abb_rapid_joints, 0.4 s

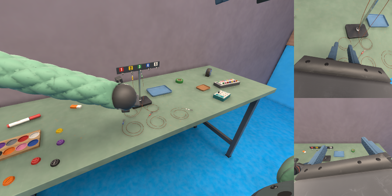R joints 31 77 34 133 -109 88 20, 496 -539 1377, 98 -6 -21, 0 -97 26, 110. L joints 112 11 -109 120 -132 71 104, 665 -204 958, 73 -25 -64, -34 -94 -1, 30. Torso joints 537. Camera 140 -47 1319, 76 -39 -52, -46 -89 0
T_ROB_R: MoveAbsJ [31.0,76.7,33.8,132.7,-109.0,87.6,19.8], vmax, fine, tool0;
T_ROB_R: g_MoveTo 110.0;
T_ROB_L: MoveAbsJ [112.5,11.3,-109.0,120.2,-131.7,70.9,103.6], vmax, fine, tool0;
T_ROB_L: g_MoveTo 29.8;
Set_torso [536.6];

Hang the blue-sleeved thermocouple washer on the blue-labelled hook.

T_ROB_R: MoveAbsJ [30.9,76.5,34.0,132.7,-109.1,87.8,19.7], vmax, fine, tool0;
T_ROB_L: MoveAbsJ [111.4,15.9,-110.6,121.1,-120.4,61.1,89.7], vmax, fine, tool0;
